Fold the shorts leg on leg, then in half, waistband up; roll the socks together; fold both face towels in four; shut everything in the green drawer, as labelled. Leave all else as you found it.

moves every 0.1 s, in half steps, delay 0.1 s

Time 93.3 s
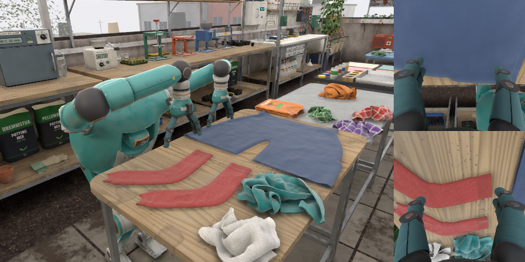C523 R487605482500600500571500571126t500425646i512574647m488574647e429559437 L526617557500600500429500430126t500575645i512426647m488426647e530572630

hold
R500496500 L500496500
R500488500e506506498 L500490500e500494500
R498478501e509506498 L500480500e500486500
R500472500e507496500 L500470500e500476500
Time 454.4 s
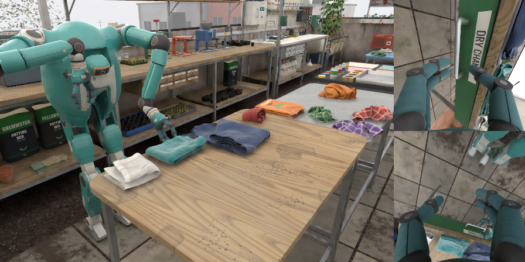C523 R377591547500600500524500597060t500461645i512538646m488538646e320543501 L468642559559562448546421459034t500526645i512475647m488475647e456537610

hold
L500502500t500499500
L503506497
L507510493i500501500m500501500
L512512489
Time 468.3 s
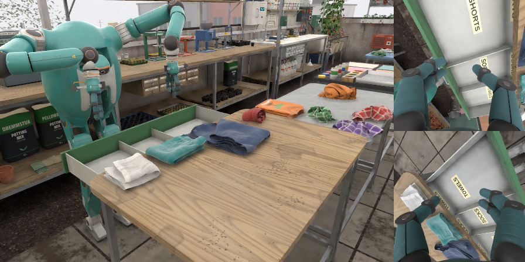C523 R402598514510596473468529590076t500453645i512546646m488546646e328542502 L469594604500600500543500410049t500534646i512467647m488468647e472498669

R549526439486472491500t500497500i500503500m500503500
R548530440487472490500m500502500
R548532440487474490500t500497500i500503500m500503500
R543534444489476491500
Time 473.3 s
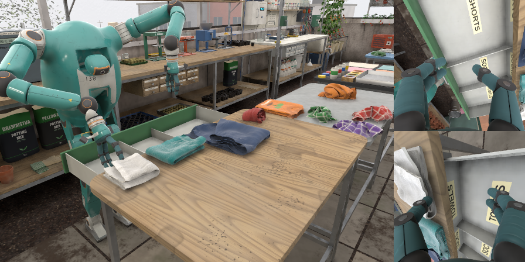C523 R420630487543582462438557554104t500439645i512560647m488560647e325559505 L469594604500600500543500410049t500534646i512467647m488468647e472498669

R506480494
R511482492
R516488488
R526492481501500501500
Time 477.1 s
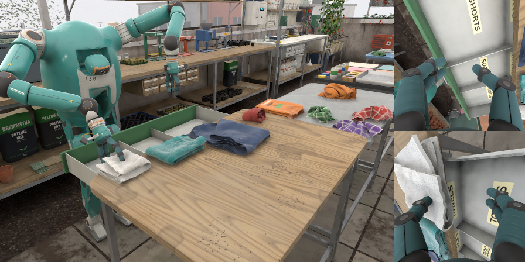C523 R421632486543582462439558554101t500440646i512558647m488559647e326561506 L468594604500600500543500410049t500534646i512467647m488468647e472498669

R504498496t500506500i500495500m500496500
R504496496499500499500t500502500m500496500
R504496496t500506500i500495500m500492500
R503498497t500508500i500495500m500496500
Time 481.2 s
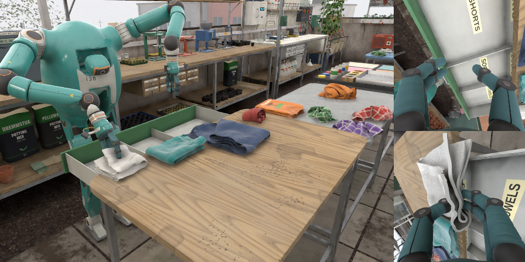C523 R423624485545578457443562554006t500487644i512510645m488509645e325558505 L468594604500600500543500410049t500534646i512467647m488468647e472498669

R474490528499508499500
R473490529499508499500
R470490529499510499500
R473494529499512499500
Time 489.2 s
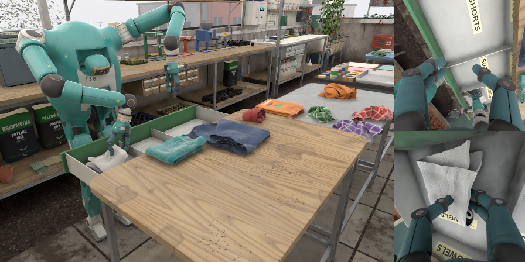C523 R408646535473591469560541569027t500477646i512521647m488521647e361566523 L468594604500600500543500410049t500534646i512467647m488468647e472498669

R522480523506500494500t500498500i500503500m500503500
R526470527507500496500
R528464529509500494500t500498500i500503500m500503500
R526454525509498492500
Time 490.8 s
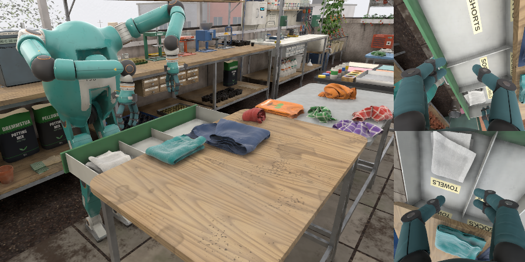C523 R424611534493598484537518591056t500463646i512536647m488536647e360547515 L468594604500600500543500410049t500534646i512467647m488468647e472498669

R507484482501490499500
R504490490
hold
hold
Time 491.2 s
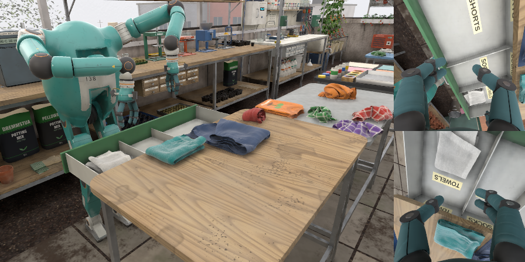C523 R425609531494599484533517593059t500461646i512537647m488538647e359546514 L468594604500600500543500410049t500534646i512467647m488468647e472498669

hold
R503500497497496500500t500499500i500501500m500501500
R506500497497492500500t500498500i500502500m500502500
R509500497496490499500
R510502496496488499500t500498500i500502500m500502500
R513500496496486499500
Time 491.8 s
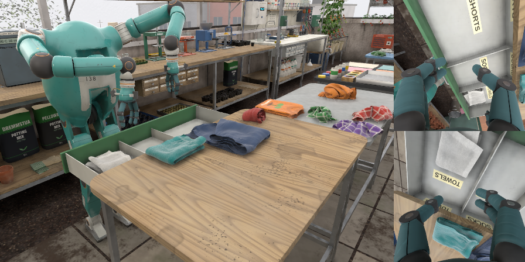C523 R426609531496598481527519594062t500460646i512539647m488539647e360545515 L468594604500600500543500410049t500534646i512467647m488468647e472498669

R513500496494484500500t500498500i500502500m500502500
R517500495493482498500i500502500m500502500
R519500493493478498500t500497500i500503500m500503500
R520500492492476497500i500503500m500503500
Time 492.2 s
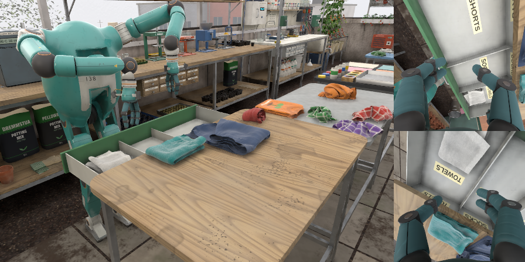C523 R430609529499597477515523596066t500458646i512541647m488541647e362544516 L468594604500600500543500410049t500534646i512467647m488468647e472498669

R524500491492474497500t500496500i500504500m500504500
R527500491490470498500
R531500489489468497500t500496500i500504500m500504500
R533500488489468497500
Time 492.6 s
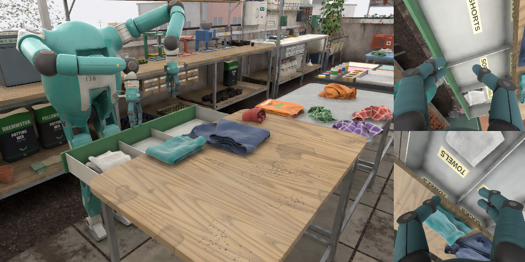C523 R436609527506595471495530595073t500454646i512544647m488544647e364543517 L468594604500600500543500410049t500534646i512467647m488468647e472498669

R533500488489466497500t500496500i500504500m500504500
R536502488489466494500
R536504488490466493500t500497500i500504500m500504500
R536506485490466493500t500498500
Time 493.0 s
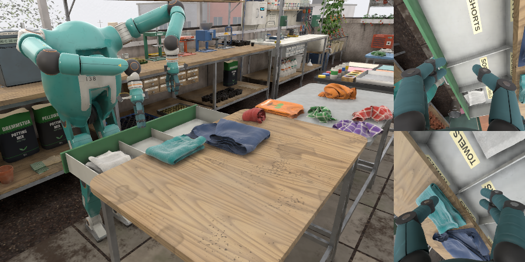C523 R443609524518592466472538588081t500451646i512548647m488548647e365543518 L468594604500600500543500410049t500534646i512467647m488468647e472498669

R536510485492468491500t500497500i500503500m500503500
R533514488493472490500
R531516489493474490500t500497500i500502500m500502500
R528516489493476493500
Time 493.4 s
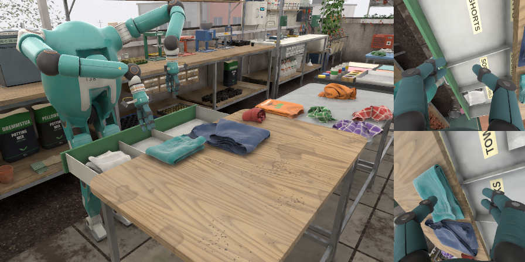C523 R451612521531589466455545577086t500448646i512551647m488551647e364544518 L468594604500600500543500410049t500534646i512467647m488468647e472498669

R527516491494478494500i500502500m500502500
R524514491496480493500
R520512492496482493500t500499500i500502500
R517510495496486496500m500501500
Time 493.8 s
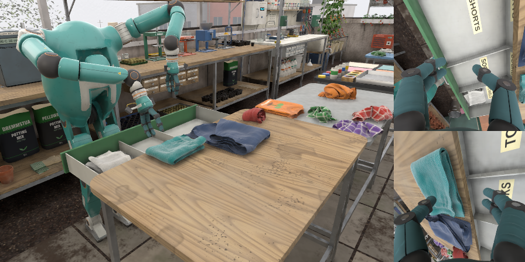C523 R457615519541586469446551567089t500446646i512553647m488553647e364547518 L468594604500600500543500410049t500534646i512467647m488468647e472498669

R514510495497488497500t500499500m500501500
R513510496497490497500
R511508497497492497500
R509504497
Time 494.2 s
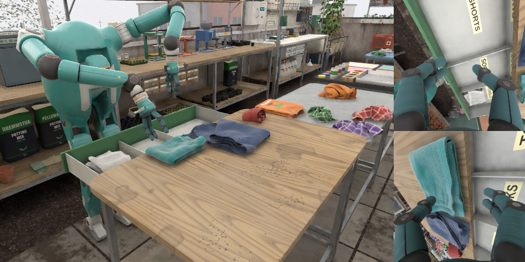C523 R461617518546584470441554561091t500445646i512553647m488553647e365548519 L468594604500600500543500410049t500534646i512467647m488468647e472498669

hold
hold
hold
R503502497t500499500i500501500m500501500
R507506493t500498500i500502500m500502500
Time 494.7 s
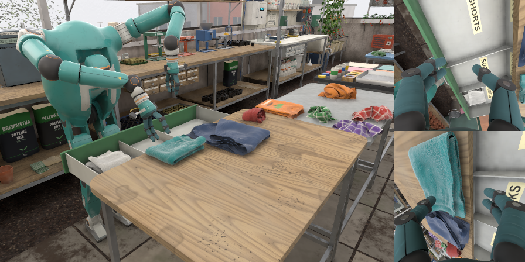C523 R461617518546583470441554560091t500445646i512554647m488553647e365548519 L468594604500600500543500410049t500534646i512467647m488468647e472498669

R513512490499500501500
R516516488497500503500t500497500i500503500m500503500
R516522488m500503500
R513528488497500503500t500497500i500503500m500503500
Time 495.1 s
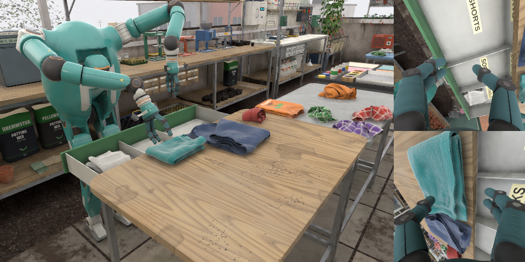C523 R464620515545584469440554559096t500443646i512556647m488556647e368550522 L468594604500600500543500410049t500534646i512467647m488468647e472498669

R509532492
R504532496497500500500m500502500
R501532496497500500500
R501528499499500501500
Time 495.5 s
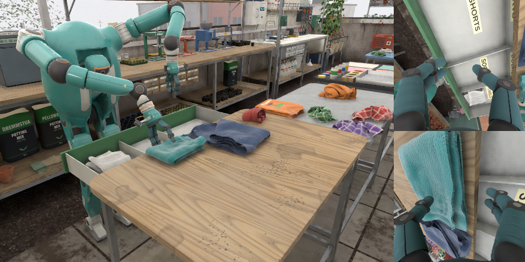C523 R466627514544584468440554558100t500441646i512558647m488558647e370554526 L468594604500600500543500410049t500534646i512467647m488468647e472498669

R501520501
R500514500t500499500i500501500
R497508503
R493504507
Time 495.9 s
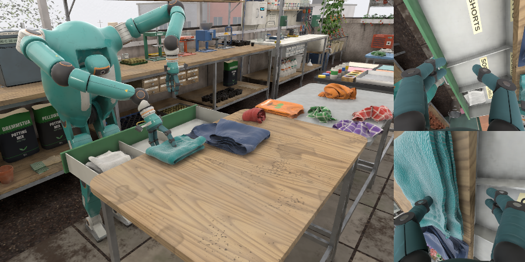C523 R466631514544584468439554558101t500440646i512558647m488559647e371556527 L468594604500600500543500410049t500534646i512467647m488468647e472498669

R489502508
R486502511i500501500m500501500e493492490
R483502514t500501499
R478500518499500499500t500501499
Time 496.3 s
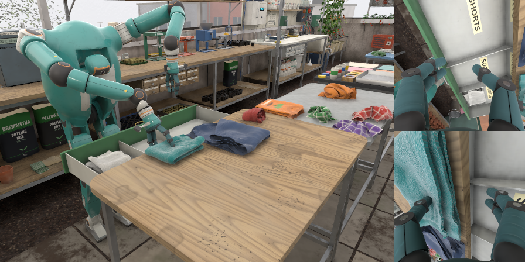C523 R463632516544584467439555558104t500438646i512559647m488559647e369555525 L468594604500600500543500410049t500534646i512467647m488468647e472498669

R476502521
R476500521t500501500
R478500521
R480502519i500501500m500501500
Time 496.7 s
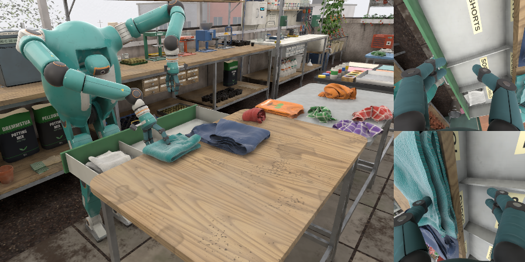C523 R458632520545583467440555558104t500438645i512559647m488559647e365555522 L468594604500600500543500410049t500534646i512467647m488468647e472498669

R481502518t500501501
R486500514499500499500i500501499
R489500508
R491502506
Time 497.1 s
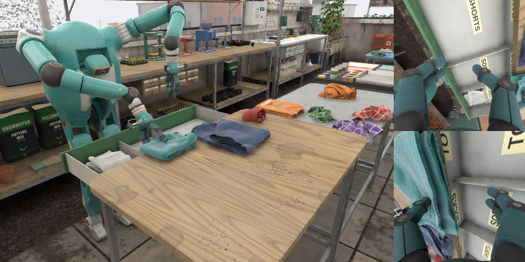C523 R455632524545583466440556557105t500438645i512560647m488560647e363555520 L468594604500600500543500410049t500534646i512467647m488468647e472498669

R496502504
hold
Rt500502501
hold
Rt500504500i500498500m500498499
R501498499t500506501i500495501m500498500
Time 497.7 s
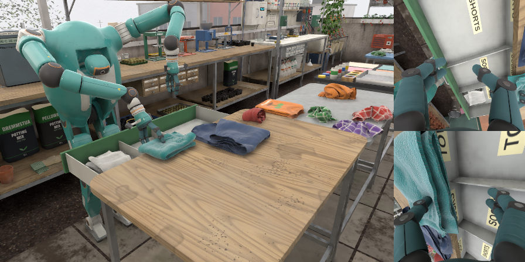C523 R454632524545583466440556557104t500438646i512560646m488559647e363555520 L468594604500600500543500410049t500534646i512467647m488468647e472498669

R503496497t500503500
R503496497t500504500i500496500m500497500
R503496497i500496500m500496500
R504496496499500499500t500503500i500496500m500496500
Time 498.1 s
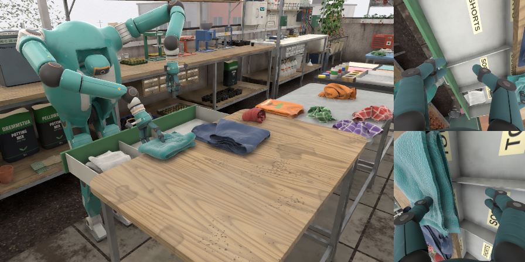C523 R454631524545583466440556557096t500442646i512555647m488556647e363555520 L468594604500600500543500410049t500534646i512467647m488468647e472498669

R504496496t500503500i500495500m500495500
R504498496t500503500m500495500
R506496497t500507500i500496500
R504496499499500499500t500503500i500496500m500495500
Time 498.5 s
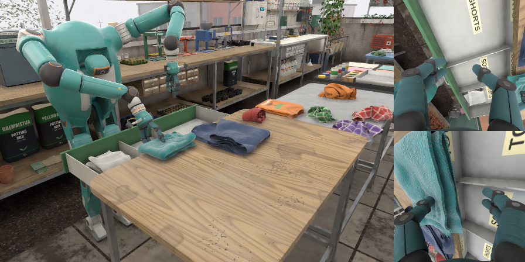C523 R455630523546582466441557557087t500446646i512550647m488551647e364555520 L468594604500600500543500410049t500534646i512467647m488468647e472498669

R503496497t500507500i500495500m500495500
R503498497499500499500t500502500i500495500m500495500
R504496496t500507500i500495500m500495500
R504496496t500508500i500495500m500495500
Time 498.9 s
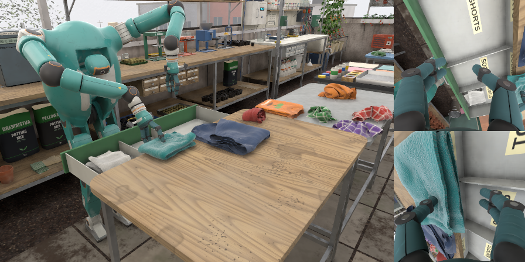C523 R456630522547581465441558556077t500451646i512545647m488546647e364554520 L468594604500600500543500410049t500534646i512467647m488468647e472498669

R504496496499500499500t500507500i500495500m500495500
R503496497t500507500i500495500m500495500
R503496497t500504500i500495500m500495500
R504496496499500499500t500504500i500495500m500495500
